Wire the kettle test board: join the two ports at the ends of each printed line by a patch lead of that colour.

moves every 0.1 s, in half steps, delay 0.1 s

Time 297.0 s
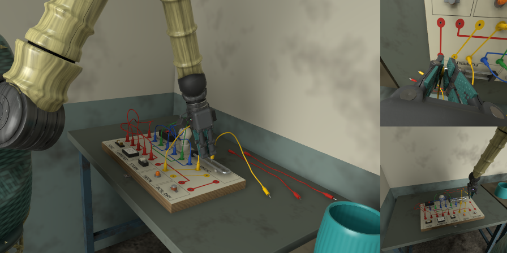C519 R520606499527596506465504594010e473443449

R480536526509514489500
R483538523509512489500
R492540518506508492500
R502544511503506495500
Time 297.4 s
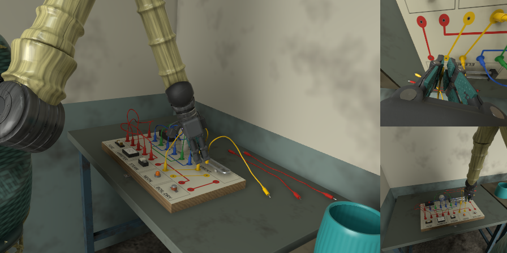C519 R516614505535593509474500597010e450450480

R507532505
R504514502
hold
hold
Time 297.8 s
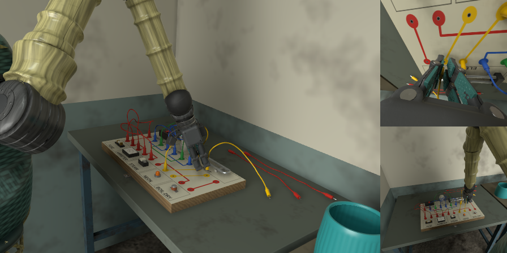C519 R517619506537593509476500597010e444458493

R500500500
hold
hold
hold
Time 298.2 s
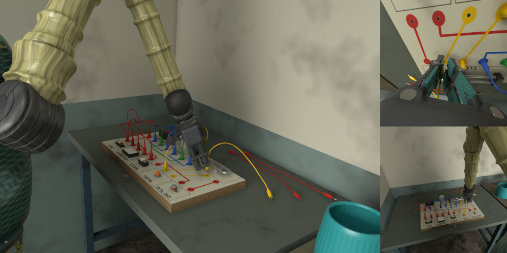C519 R517619506537593509476500597010e444458494

hold
hold
hold
hold
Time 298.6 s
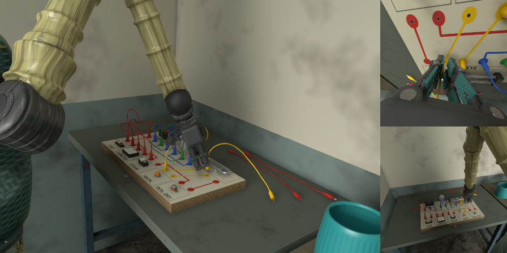C519 R517619506537593509476500597010e444458494

hold
hold
hold
hold
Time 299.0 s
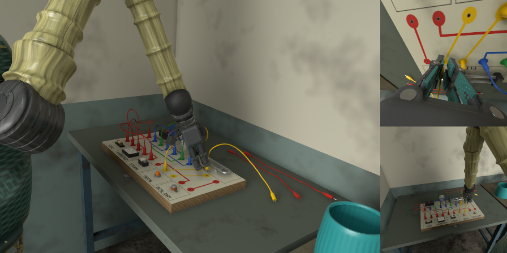C519 R517619506537593509476500597010e444458493

hold
hold
hold
hold
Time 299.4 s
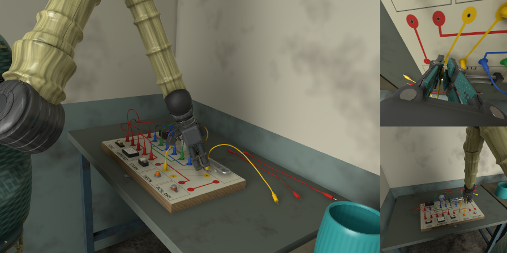C519 R517619506537593509476500597010e444458493

hold
hold
hold
hold
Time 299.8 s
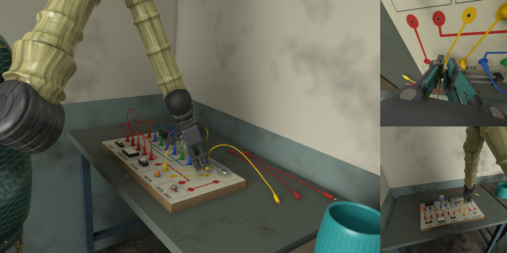C519 R517619506537593509476500597010e444458493

R500506503
R501514504
R501516504
R501516501
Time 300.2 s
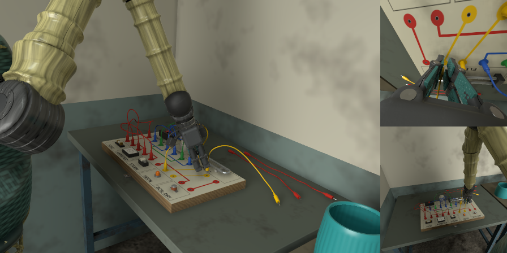C519 R517621506537593509476500597010e444459495

R500512500
R500512500
hold
hold
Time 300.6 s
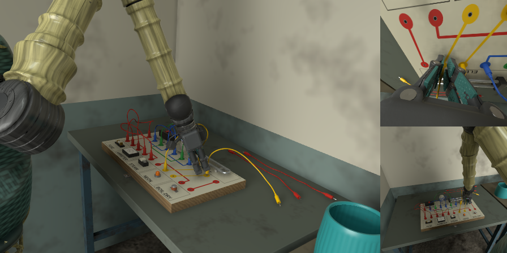C519 R517624507537592509476500597010e444462499

hold
hold
hold
hold
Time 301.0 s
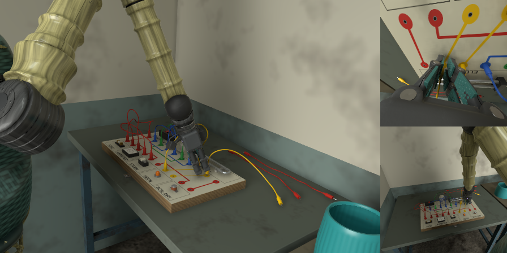C519 R517624507537592509476500597010e444463499

hold
hold
R500506500
R500512500
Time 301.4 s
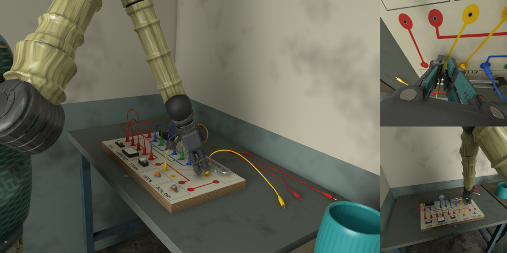C519 R517624507537592509476500597010e444463499

R500516500500500503500
R500516500498500504500
R500520500
R500522500498500504500
